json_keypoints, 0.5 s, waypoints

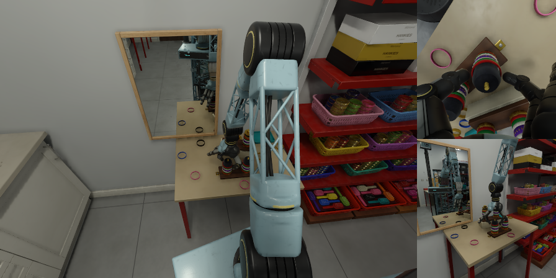R 592 -153 104, 1 0 -100, 88 47 1, 62, tips 0 -44 170, 30 120 161, 0 41 171, -30 118 162. Base. Camera 17 175 955, 66 -24 -71, -34 -94 0
{"arm": {"points": [590.9, -152.9, 224.2, 555.6, -171.9, 103.8, 628.1, -133.1, 104.6], "thumb": [0.0, -44.1, 169.6], "index": [30.3, 120.3, 160.8], "middle": [0.0, 41.4, 171.1], "ring": [-30.3, 117.8, 162.5]}, "base": [0.0, 0.0, 0.000]}

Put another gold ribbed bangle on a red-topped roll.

{"arm": {"points": [584.9, -167.3, 306.5, 560.9, -195.8, 186.1, 609.4, -136.0, 186.9], "thumb": [0.0, -40.6, 167.7], "index": [30.3, 123.5, 158.5], "middle": [0.0, 37.5, 170.0], "ring": [-30.3, 123.1, 158.6]}, "base": [0.1, 0.0, 0.000]}
